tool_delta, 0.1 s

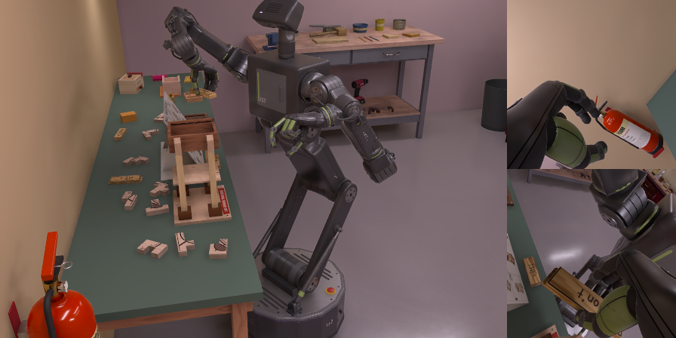R -206 544 1768, -7 100 7, 65 0 76, 28, tips 15 24 125, 20 67 125, 4 66 125, -12 63 122, -28 64 110. L 64 563 1263, -52 73 -44, 82 57 -3, 33, tips 15 -23 124, 24 -71 125, 6 -71 125, -10 -40 66, -21 -39 59. Base. Camera 952, -1 44 90, 100 3 0

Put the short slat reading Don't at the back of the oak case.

R500500500500500500485t500512498i501494499m500498499r500498499l500500500 L500500500500500500501t500500500i500499500m500500500l500500499 B508541459
